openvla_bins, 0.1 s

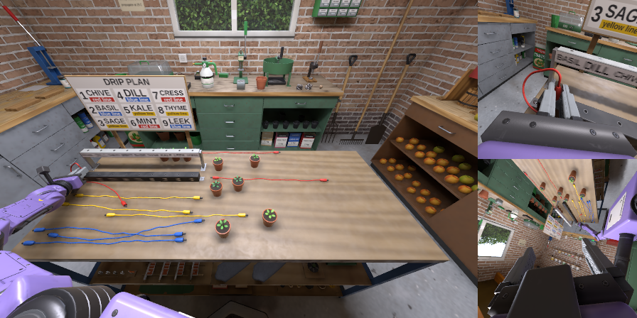R 422 -15 85, -65 0 76, -37 87 -32, 94. L -737 56 748, -23 -44 87, 97 -16 18, 14. Base. Head 15 42. Camera 607, 0 -74 -67

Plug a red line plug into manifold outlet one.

128 128 128 128 128 128 255 128 128 128 128 128 128 0 128 128 128 128 128
